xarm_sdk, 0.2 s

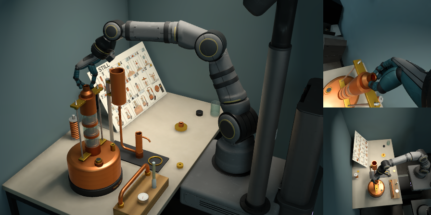R 571 97 1155, -3 5 -100, 89 46 -1, 19, tips 14 25 104, 18 60 106, 3 54 103. Base. Camera -235 1093 1841, 39 -75 -53, -89 -46 0
arm.set_servo_cartesian([571.2, 96.9, 1154.8, -179.7, -3.1, 117.1])
arm.set_gripper_position(204)
arm.move_thumb(13.9, 24.8, 103.7)
arm.move_index(18.2, 60.1, 106.3)
arm.move_middle(3.3, 53.6, 103.5)
base.move(0.0, 0.0, 0.0)

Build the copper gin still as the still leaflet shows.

arm.set_servo_cartesian([567.8, 94.4, 1187.8, -179.6, -3.1, 117.9])
arm.set_gripper_position(394)
arm.move_thumb(13.4, 12.8, 103.7)
arm.move_index(18.2, 69.2, 105.3)
arm.move_middle(3.3, 66.6, 104.4)
